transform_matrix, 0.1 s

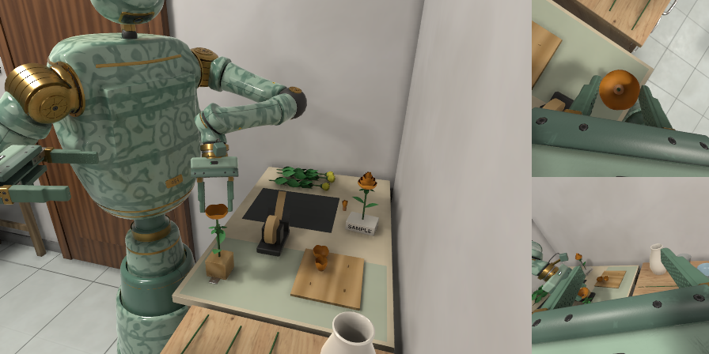R 345 -343 399, 77 64 -7, 64 -77 -5, 110. L 352 -47 200, 28 -35 -89, -78 -62 0, 56. Base. Camera 879 -581 626, -52 74 -42, 82 58 -1
right matrix: 0.089 0.636 0.767 0.345 0.003 -0.770 0.638 -0.343 0.996 -0.055 -0.070 0.399; gripper: 0.110
left matrix: 0.552 -0.785 0.282 0.352 -0.701 -0.620 -0.353 -0.047 0.452 -0.003 -0.892 0.200; gripper: 0.056
base: 0.000 0.000 0.000

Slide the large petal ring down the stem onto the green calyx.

right matrix: 0.088 0.636 0.767 0.345 0.003 -0.770 0.638 -0.343 0.996 -0.054 -0.070 0.399
left matrix: 0.552 -0.785 0.282 0.351 -0.701 -0.620 -0.352 -0.047 0.451 -0.003 -0.892 0.193; gripper: 0.053
